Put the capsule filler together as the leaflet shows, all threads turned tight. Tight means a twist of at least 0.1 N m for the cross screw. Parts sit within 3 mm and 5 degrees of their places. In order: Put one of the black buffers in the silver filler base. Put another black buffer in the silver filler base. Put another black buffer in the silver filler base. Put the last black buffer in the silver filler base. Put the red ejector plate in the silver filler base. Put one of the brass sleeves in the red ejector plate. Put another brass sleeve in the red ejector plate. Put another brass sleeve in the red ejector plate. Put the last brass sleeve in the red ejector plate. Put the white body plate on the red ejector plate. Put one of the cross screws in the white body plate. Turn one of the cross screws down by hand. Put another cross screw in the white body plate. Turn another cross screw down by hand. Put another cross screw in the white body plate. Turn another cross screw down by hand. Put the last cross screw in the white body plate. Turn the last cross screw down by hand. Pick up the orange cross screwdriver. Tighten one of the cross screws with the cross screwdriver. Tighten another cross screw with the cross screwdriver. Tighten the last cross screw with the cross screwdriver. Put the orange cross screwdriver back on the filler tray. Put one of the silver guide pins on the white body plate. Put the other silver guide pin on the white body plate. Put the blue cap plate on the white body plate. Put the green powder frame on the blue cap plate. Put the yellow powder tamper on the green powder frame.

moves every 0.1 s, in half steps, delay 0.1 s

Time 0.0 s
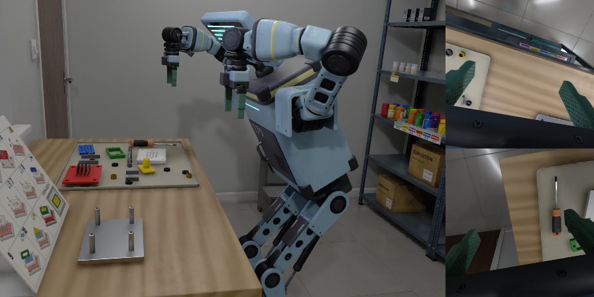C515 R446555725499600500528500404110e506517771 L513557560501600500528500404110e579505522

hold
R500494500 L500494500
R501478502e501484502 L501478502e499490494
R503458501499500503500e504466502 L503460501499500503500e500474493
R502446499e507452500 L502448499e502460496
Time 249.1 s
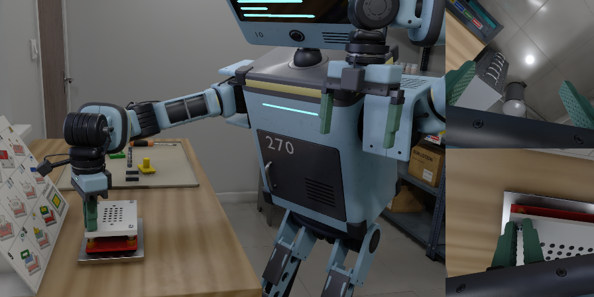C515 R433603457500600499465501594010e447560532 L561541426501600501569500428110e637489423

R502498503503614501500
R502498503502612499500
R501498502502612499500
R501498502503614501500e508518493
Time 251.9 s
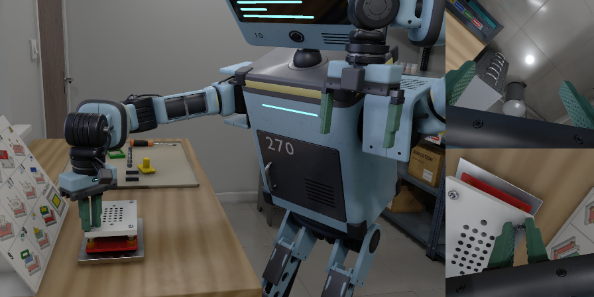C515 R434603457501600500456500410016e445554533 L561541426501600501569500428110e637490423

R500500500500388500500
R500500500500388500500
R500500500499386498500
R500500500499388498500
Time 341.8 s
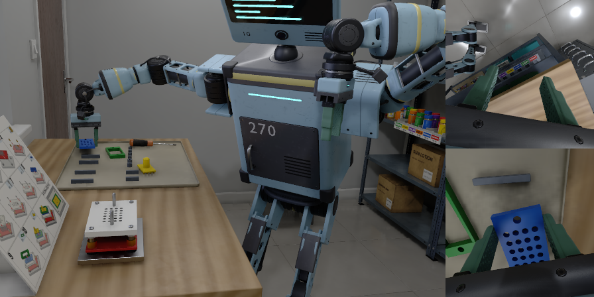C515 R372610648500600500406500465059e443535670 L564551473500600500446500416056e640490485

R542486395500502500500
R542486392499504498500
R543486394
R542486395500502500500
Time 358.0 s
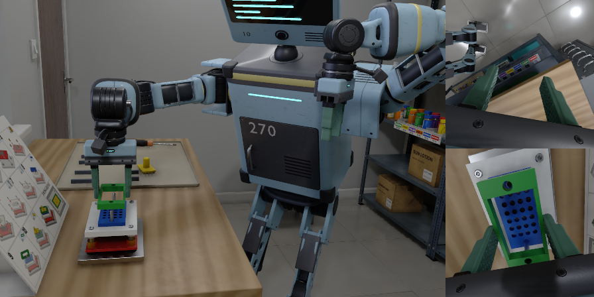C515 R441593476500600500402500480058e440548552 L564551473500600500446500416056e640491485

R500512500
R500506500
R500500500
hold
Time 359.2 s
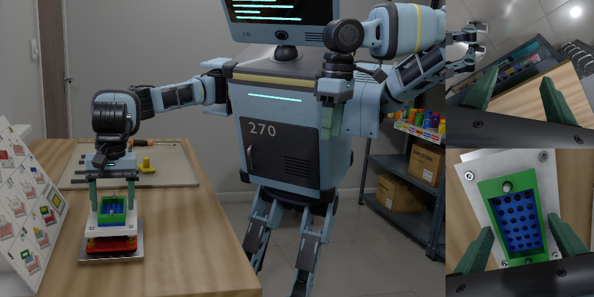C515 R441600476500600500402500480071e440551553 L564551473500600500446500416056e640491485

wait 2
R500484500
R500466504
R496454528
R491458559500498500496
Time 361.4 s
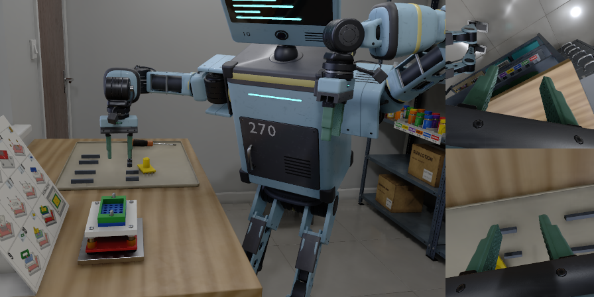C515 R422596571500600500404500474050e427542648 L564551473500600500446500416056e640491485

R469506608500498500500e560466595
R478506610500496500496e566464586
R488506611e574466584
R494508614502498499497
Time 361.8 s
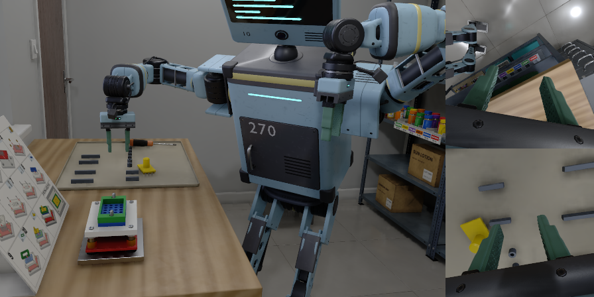C515 R417598592500600500404500472046e437536663 L564551473500600500446500416056e640491485

R499508613500498500500
R502508611500498500497
R506506606500498500500e586478553
R508504598500498500500e580486543
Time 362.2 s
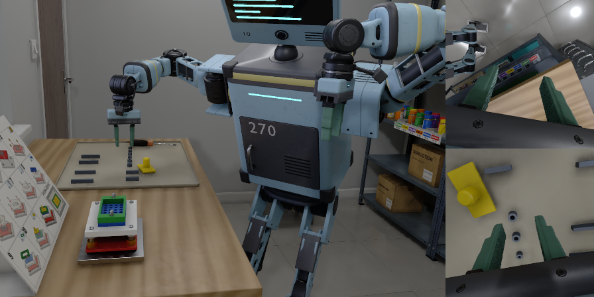C515 R417599616500600500405500470040e455528678 L564551473500600500446500416056e640490485

R508504575500498500500e559492527
R505502551
R501502525
hold
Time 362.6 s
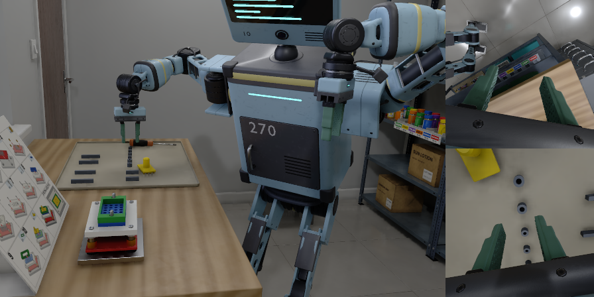C515 R418600631500600499405500469040e470525685 L564551473500600500446500416056e640490485

R500500500
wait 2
B499505504
B496512509
B493520516
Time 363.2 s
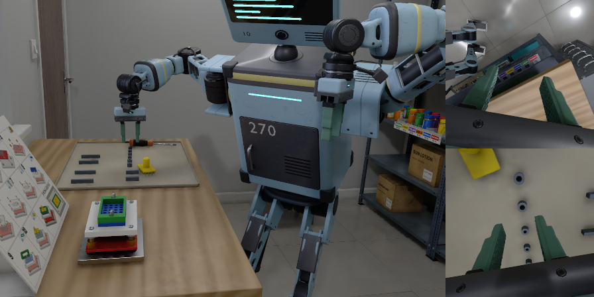C515 R418600630500600500405500469040e470525685 L565551473500600500447500415056e641490485

B491526521
R504498500 B489530524
B489531524
B490529523
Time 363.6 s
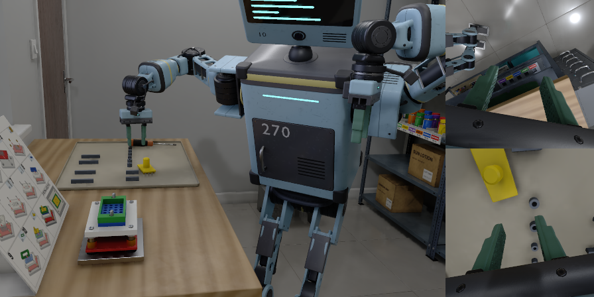C515 R429600618500600500407500463040e477525674 L586551471500600500452500412056e662490489

B491524520
B493518515
B496510509
hold
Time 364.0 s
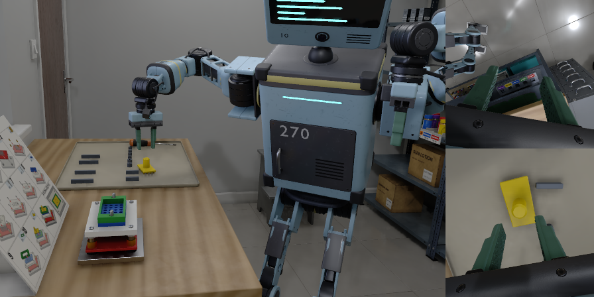C515 R437600609500600500409500458040e481525669 L601551470500600500457500410056e674490492

hold
hold
hold
hold
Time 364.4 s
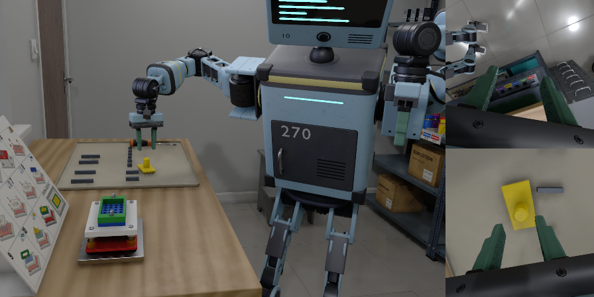C515 R437600608500600500410500457040e481525669 L602551471500600500457500410056e675490492

hold
hold
hold
R497524499500502500500
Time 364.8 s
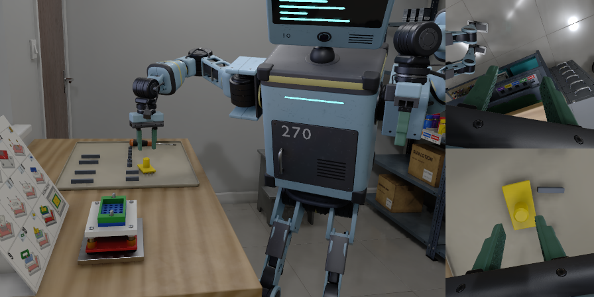C515 R438600608500600500410500457040e481525669 L602551471500600500457500410056e675490492

R496548500
R497558499500502500500
R500554500
R500538500e487512494
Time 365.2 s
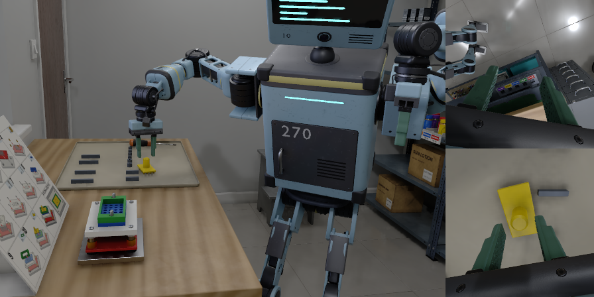C515 R437608608500600500409500459040e478526667 L602551471500600500457500409056e675490492

R500522500e495512499
hold
hold
R500498500500500500476
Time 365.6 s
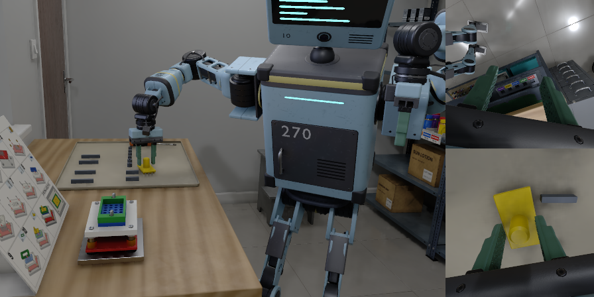C515 R437614608500600500409500459040e477528667 L602551471500600500457500410056e675490492

hold
hold
hold
hold
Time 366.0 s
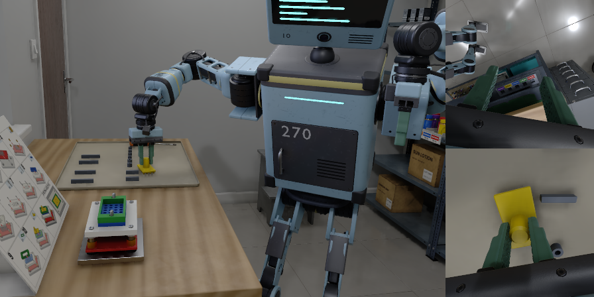C515 R437614608500600500409500459023e477528667 L602551471500600500457500409056e675490492

hold
R499484498500500500490
R500466496
R501446478500502500500
R502434457
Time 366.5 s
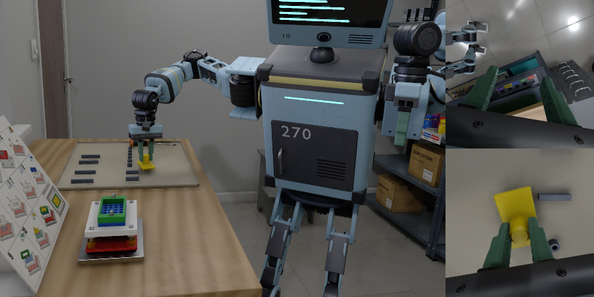C515 R437607606500600500409500459023e478527667 L602551471500600500457500410056e675490492

R505446427500502500500e460508473
R504466406500506500500e438518456
R504478395500506500500e424524441
R504482392500506500500e423526432
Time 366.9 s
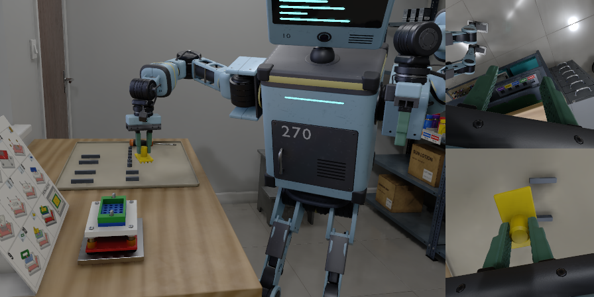C515 R438598588500600500407500462023e466529658 L602551471500600500457500409056e675490492

R504482392500506500500e425530424
R506484394500506500500
R504482392500504500500
R503484393500504500500
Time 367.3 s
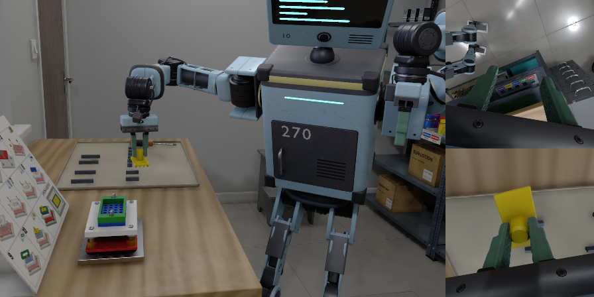C515 R439595568500600500406500466023e454534646 L602551471500600500457500410056e675490492

R504484392498506501500
R506484394498506501500
R506484394500506500500
R504484392500506500500
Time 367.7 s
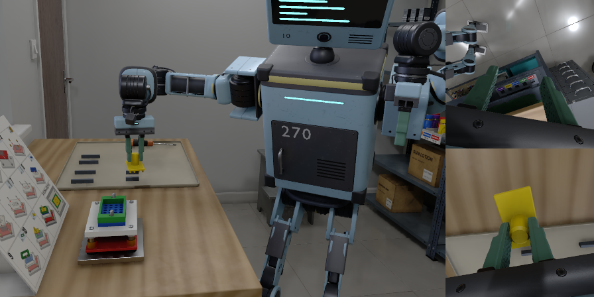C515 R440591542501600500404501470023e441544618 L602551471500600500457500410056e675490492

R503482393498506501500e483518391
R504482395498506501500
R506482394
R506484394501504502500
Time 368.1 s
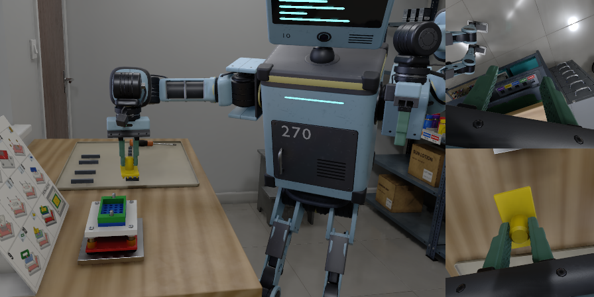C515 R441587518501600500403501474023e439548594 L602551471500600500457500410056e675490492

R504484392501506502500
R504484392498506501500
R504484395498506501500
R504482395498506501500
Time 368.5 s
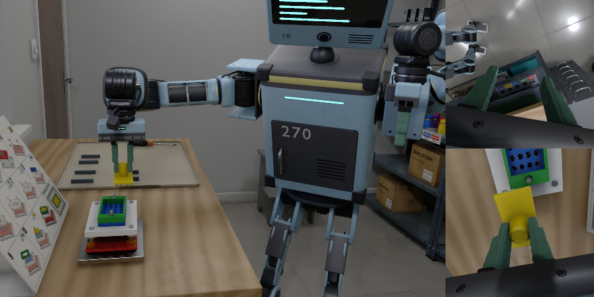C515 R441584495501600500402501479023e443547570 L602551471500600500457500410056e675490492

R504488399498506501500
R503496409
R501512441498502501500
R498524473
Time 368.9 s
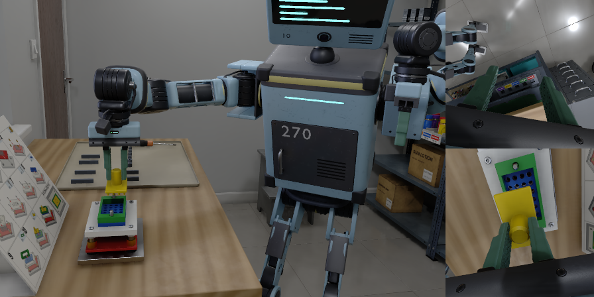C515 R443582478501600500402501481023e451545554 L602551471500600500457500409056e675490492

R497520495
hold
hold
hold
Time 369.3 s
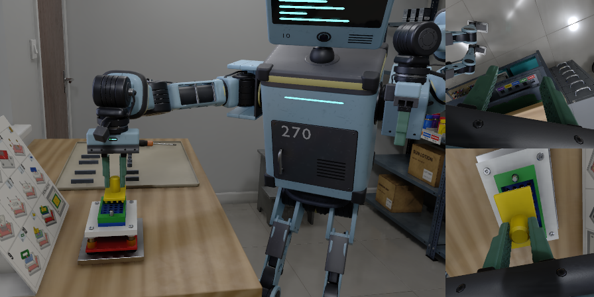C515 R442585476500600499402500482023e453546551 L602551471500600500457500410056e675490492

R493520500
R487536498500498500500
R491536496
R498524497
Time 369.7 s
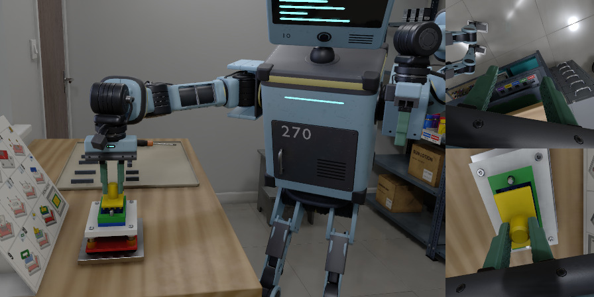C515 R441590476500600500402500481023e453548551 L602551471500600500457500409056e675490492

R502524499
R501526502
R498518501
hold
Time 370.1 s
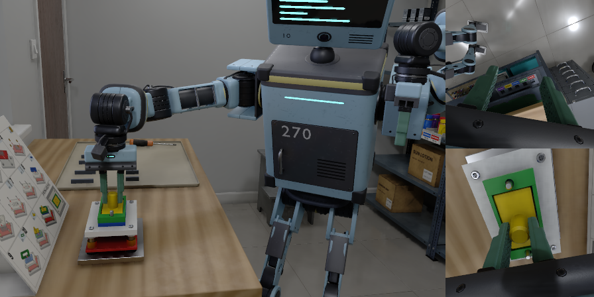C515 R441596476500600500402500481023e453550552 L602551471500600500457500409056e675490492

R502500499
hold
hold
R500502500
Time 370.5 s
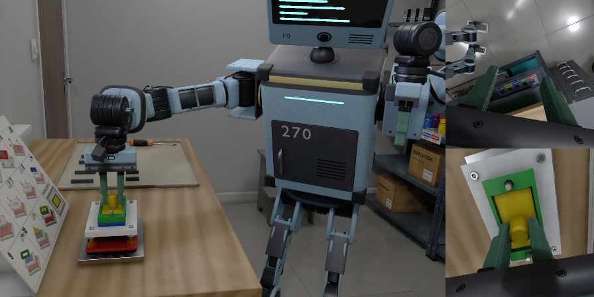C515 R441596476500600499402500481023e453551552 L602551471500600500457500409056e675490492

R500506500500500500516
hold
hold
hold
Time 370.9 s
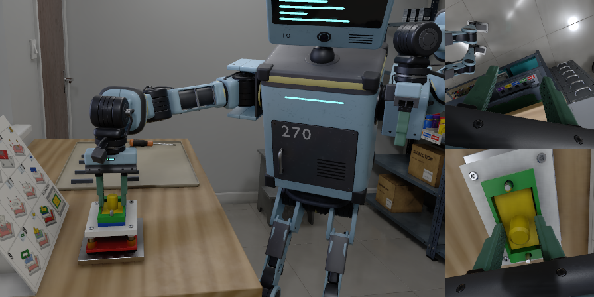C515 R441597476500600499402500481039e453551552 L602551471500600500457500410056e675490492

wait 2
R500486500
R501468502
R511442503
R525426506
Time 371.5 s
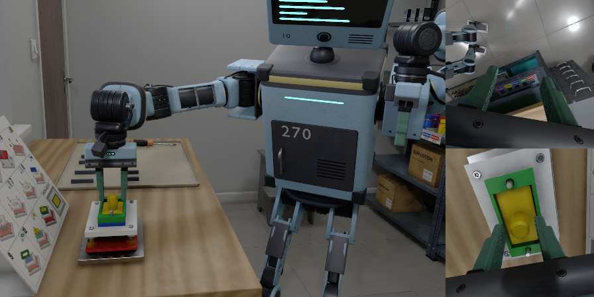C515 R442590476500600499402500481039e453548552 L602551471500600500457500410056e675490492

R546422510
R562428514e494462509
R572438515e493448511
R570450516e495450508
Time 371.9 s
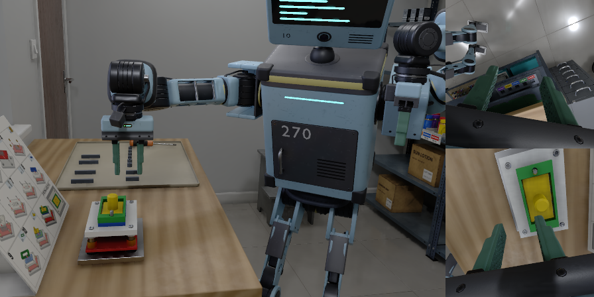C515 R454574478500600499402500481039e451539553 L602551471500600500457500409056e675490492

R555468513502500499500e499464505
R536478509e500472504
R518488503e501482502
R505498501
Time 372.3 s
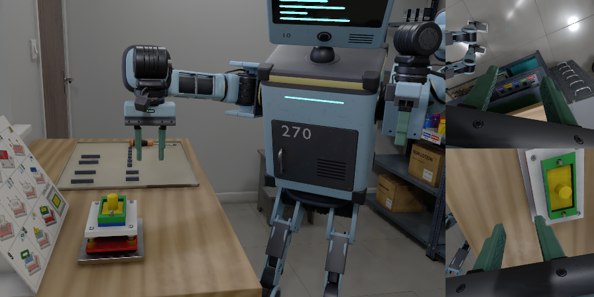C515 R463569480500600500402500481039e451533554 L602551471500600500457500409056e675490492

hold
hold
hold
hold
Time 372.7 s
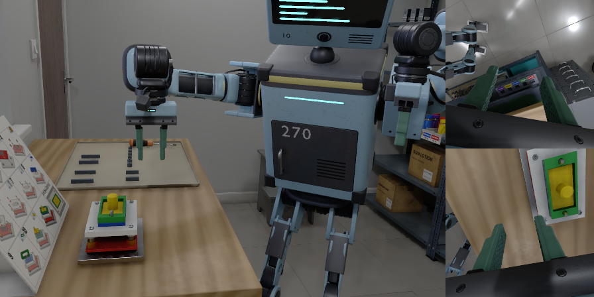C515 R463569480500600500402500481039e451533554 L602551471500600500457500410056e675490492

hold
hold
hold
hold
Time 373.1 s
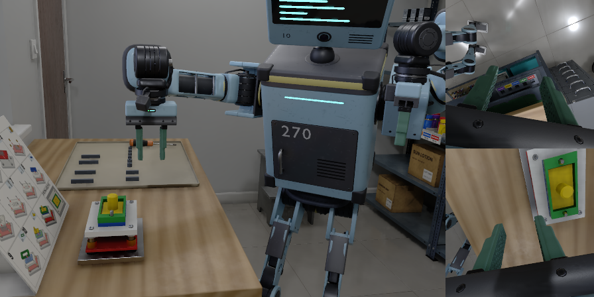C515 R463569480500600500402500481039e451533554 L602551471500600500457500410056e675490492

done
